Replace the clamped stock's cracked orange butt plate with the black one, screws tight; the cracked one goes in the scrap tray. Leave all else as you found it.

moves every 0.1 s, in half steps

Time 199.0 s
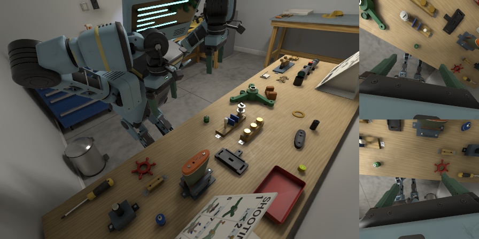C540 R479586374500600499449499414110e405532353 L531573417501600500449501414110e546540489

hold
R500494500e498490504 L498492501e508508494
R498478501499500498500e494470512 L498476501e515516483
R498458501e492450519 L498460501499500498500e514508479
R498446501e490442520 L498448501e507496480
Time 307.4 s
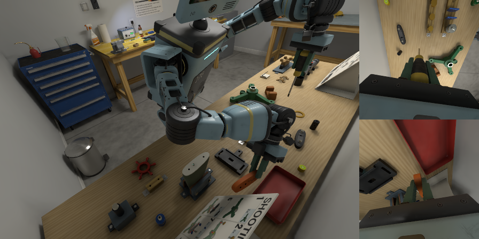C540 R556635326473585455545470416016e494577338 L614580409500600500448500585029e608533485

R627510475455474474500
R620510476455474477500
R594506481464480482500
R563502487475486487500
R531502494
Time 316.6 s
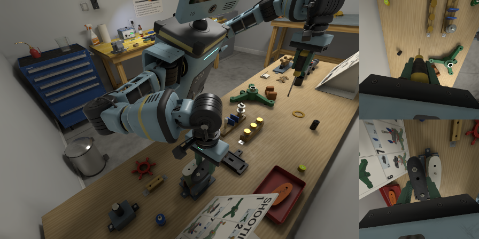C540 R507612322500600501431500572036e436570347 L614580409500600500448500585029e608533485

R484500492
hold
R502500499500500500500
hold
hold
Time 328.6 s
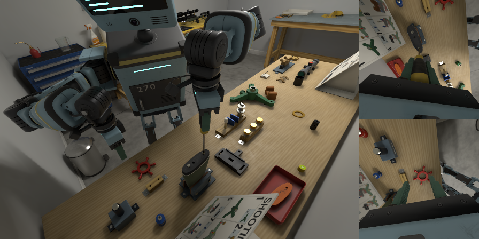C540 R435611342500600500437500578052e363574361 L510583340500600500492500600029e553534403

hold
L500504500500548500500
L500504500500596500500
L502504499500614500500
L502504499500616500500
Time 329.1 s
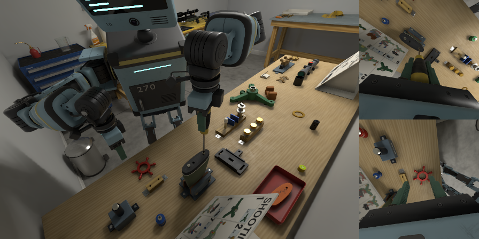C540 R435611342500600500437500578052e363574361 L510584339500600500554500584029e554537402

L502502499500616500500
L501502502497616500500e505510496
L503502500497616500500
L502502499500616500500
L502502499500616500500
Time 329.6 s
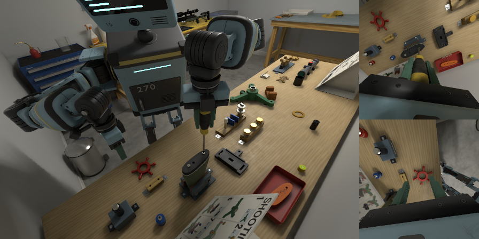C540 R435611342500600500437500578052e363574361 L510584339500600500600500493029e555541401

L502502499499616498500
L502502499497616500500
L502502499497614500500
L502502499499614498500e500508497
L502502499499616498500
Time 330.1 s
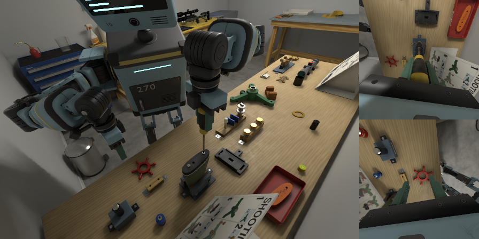C540 R435611342500600500437500578052e363574361 L510584339500600500541500409029e556545399

L502504499500616500500
L502504499498616501500
L500504500498616501500
L500504500499614498500e502508499
L499504498499614498500
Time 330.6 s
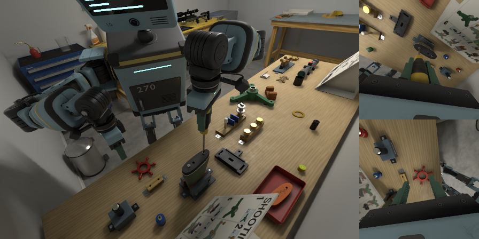C540 R435611342500600500437500578052e363575361 L510584339500600500440500420029e556548398

L500504500500616500500
L500504500500616500500
L500502500500608500500e500504500
L500496500500568500500
L500490500500518500500e496478505
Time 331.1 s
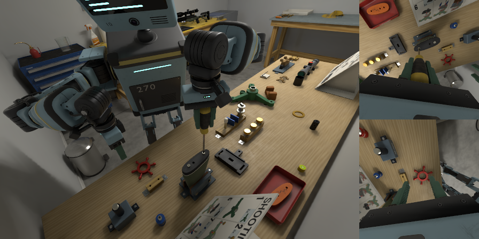C540 R435611342500600500437500578052e363574361 L510583339500600500400500490029e556550398

L500490500500456500500e498474507
L500492500500410500500e498476507
L500498500500390500500
L500496500500384500500
L500504500503384500500
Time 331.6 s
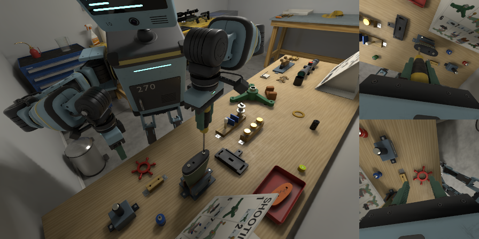C540 R435611342500600500437500578052e363574361 L510583339500600500442500418029e556545399

L499498498500386500500
L500498500500384500500
L501500502500384500500e499480508
L500500500500384500500
L500498500500384500500
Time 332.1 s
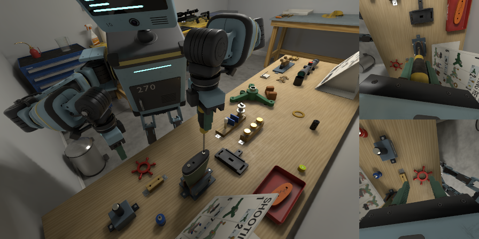C540 R435611342500600500437500578052e363575361 L510582339500600500544500410029e555541401

L500498500501386502500
L500500500501386502500
L500500500502384499500
L500498500502384499500e492480506
L500498500500386500500
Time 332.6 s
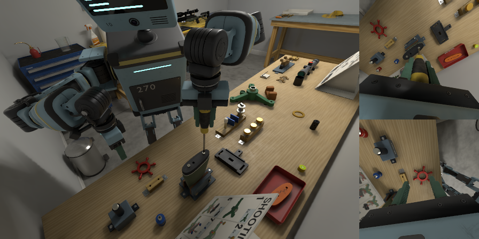C540 R435611342500600500437500578052e363574361 L511582339500600500600500496029e554537402

L498498501500386500500
L500502503500384500500
L500500500503384500500e490480507
L500498500503390500500
L498500501500392500500
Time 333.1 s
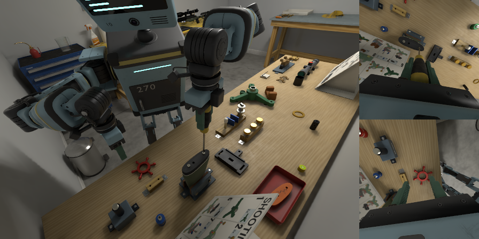C540 R435611342500600500437500578052e363574361 L510582339500600500554500584029e552532404

L500506500500390500500
L500510500500390500500
L500510500502424499500
L500504500502470499500
hold
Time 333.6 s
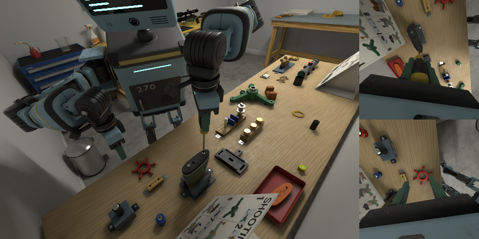C540 R435611342500600500437500578052e363574361 L510584339500600500492500600029e551529405

L500502500500500500500
hold
L500502500500504500500
L500502500500540500500
L500504500500584500500
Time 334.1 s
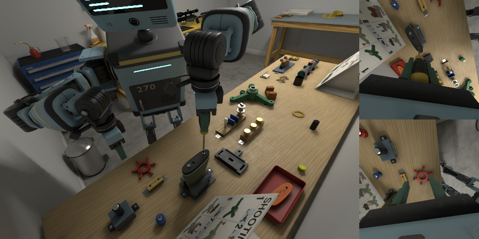C540 R435611342500600500437500578052e363574361 L510584340500600500512500599029e551530405

L503504500500608500500
L503504500500616500500
L503504500500618500500
L502504499500616500500
L502504499500616500500
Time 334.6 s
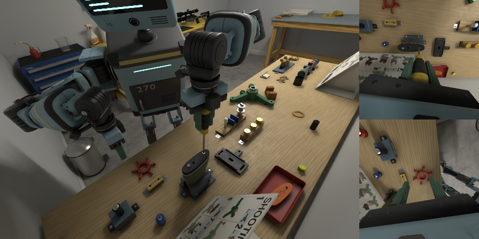C540 R435611342500600500437500578052e363574361 L510584339500600500592500539029e554536403

L502504499500616500500e506518495
L503504500498616501500
L502504499498618501500
L502504499499618498500
L502504499499616498500e502512496
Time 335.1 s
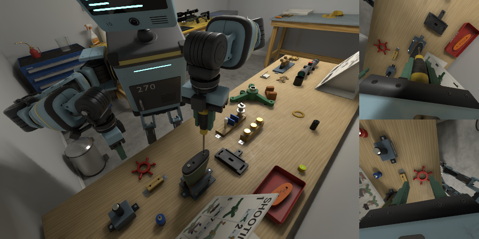C540 R435611342500600500437500578052e363574361 L510584339500600500578500437029e555541401

L502504499498616501500
L502504499498616501500
L502504499500616500500
L502504499500616500500
L502504499498618501500e504508499
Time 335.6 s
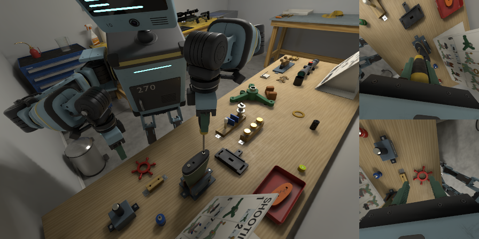C540 R435611342500600500437500578052e363575361 L510584339500600500483500401029e556545399

L502504499498618501500
L500506500498616501500
L500506500499616498500
L500506500499616498500
L500504500500612500500
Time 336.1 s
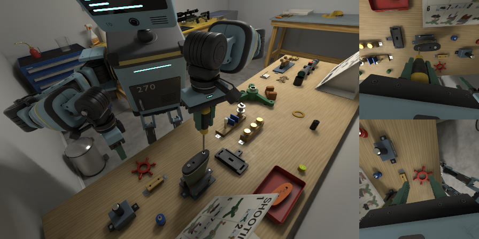C540 R435611342500600500437500578052e363574361 L510584339500600500405500468029e556548399

L502500499500576500500
L500492500
L500490500500468500500
L500492500500416500500e498484504
L502498499500390500500e499482506
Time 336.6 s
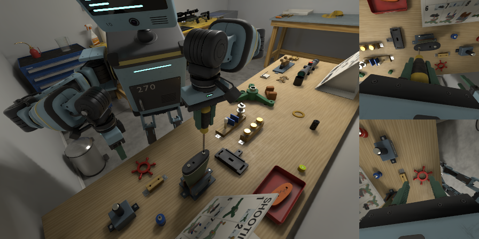C540 R435611342500600500437500578052e363574361 L510583339500600500412500453029e556547399

L502498499500386500500
L500500500501386502500
L500500500501384502500
L500498500500384500500
L500498500502384499500e496484505
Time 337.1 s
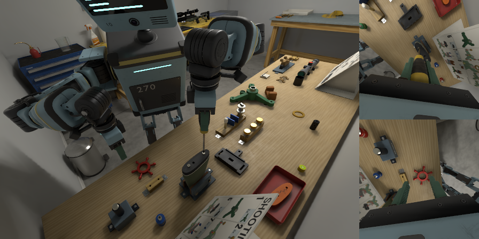C540 R435611342500600500437500578052e363574361 L510583339500600500499500400029e556544400

L500500500502384499500
L500500500500386500500
L500504500500384500500e500488507
L502498499500386500500
L500498500501384502500
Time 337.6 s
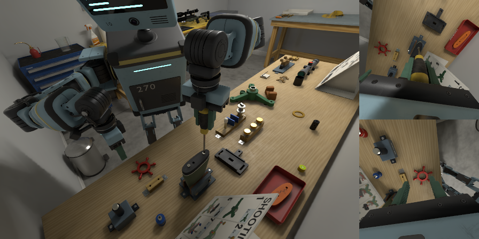C540 R435611342500600500437500578052e363574361 L511583339500600500587500450029e555540401

L498496501500384500500e496480508
L501500502502384499500
L498498501500384500500
L500500500501386502500
L500500500501386502500e493480508
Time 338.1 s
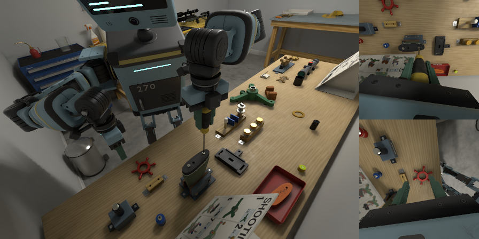C540 R435611342500600500437500578052e363574361 L511583339500600500585500553029e554536403

L498500501502386499500
L498500501502384499500
L498502501500384500500
L500512500500388500500e490480507
L500512500500424500500
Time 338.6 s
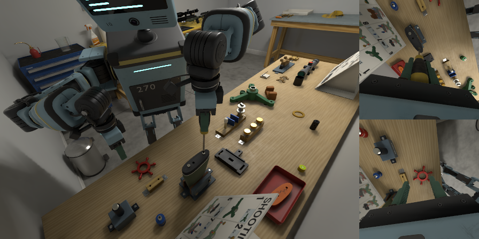C540 R435611342500600500437500578052e363574361 L510584340500600500499500600029e552530405

L500506500500468500500
hold
hold
L502504499500548500500
L502504499500596500500
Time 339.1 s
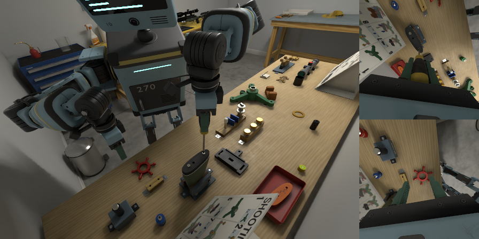C540 R435611342500600500437500578052e363574361 L510584340500600500514500599029e552530405

L502504499500616500500
L502504499500618500500
L502504499500618500500
L503504500500618500500e509518495
L503504500498618501500
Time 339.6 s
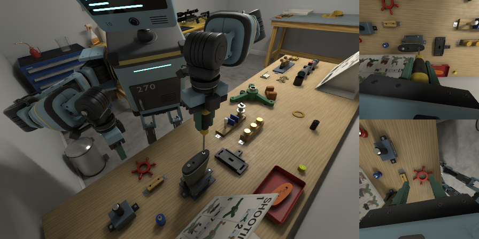C540 R435611342500600500437500578052e363574361 L510584339500600500594500535029e554536403

L502504499498618501500
L502504499499618498500
L502504499499616498500
L502504499499616498500e504516495
L503504498500616500500
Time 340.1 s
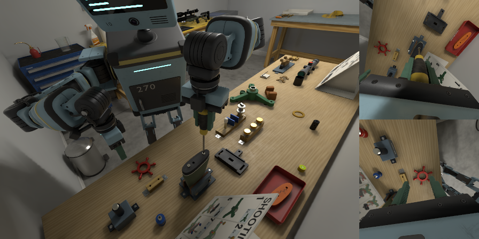C540 R435611342500600500437500578052e363574361 L510584339500600500576500435029e555541401

L503504498498618501500
L502504499498618501500e504514495
L502504499497616500500
L500504500497616500500
L502506499500618500500
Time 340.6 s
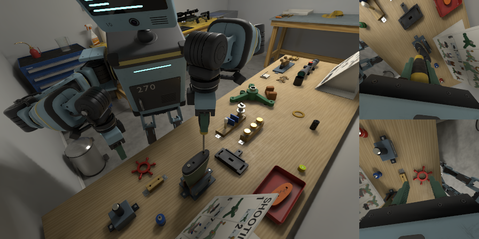C540 R435611342500600500437500578052e363574361 L510584339500600500479500402029e556545400

L500506497500618500500e499510496
L502506499500616500500
L500506500498616501500
L500506500498618501500
L500504500500610500500
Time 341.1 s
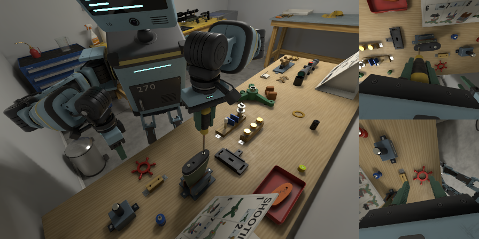C540 R435611342500600500437500578052e363574361 L510584339500600500404500472029e556548399

L500498500500570500500
L500492500500518500500
L500490500500458500500
L500494500500410500500e498484504
L502498499500388500500
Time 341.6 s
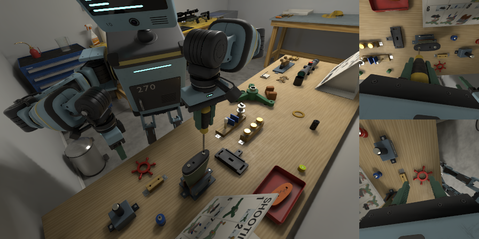C540 R435611342500600500437500578052e363574361 L510583339500600500414500450029e556547399

L502498499501384502500
L502500499501384502500
L500500500502386499500
L500498500502386499500e499484506
L500500500500384500500
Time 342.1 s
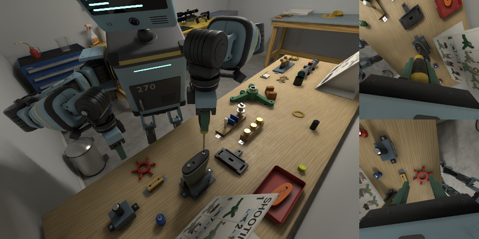C540 R435611342500600500437500578052e363574361 L510583339500600500503500400029e555544400

L500500500500384500500
L501504502501386502500
L500498500500386500500e496478508
L500498500502384499500
L500498500502384499500
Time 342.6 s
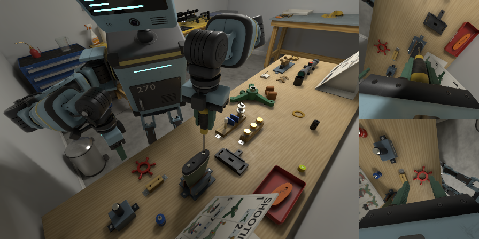C540 R435611342500600500437500578052e363575361 L510583339500600500589500454029e555540401

L500496500500384500500
L500500500500384500500
L500500500500384500500
L498498501500384500500e493478508
L498500501501384502500
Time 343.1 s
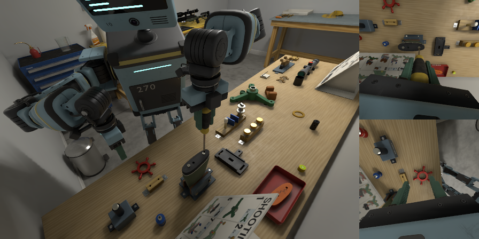C540 R435611342500600500437500578052e363574361 L511583339500600500588500548029e554535403

L498500501503386500500
L500502500503386500500
L500506500502384499500e489478509
L500510500500392500500
L498508501500432500500
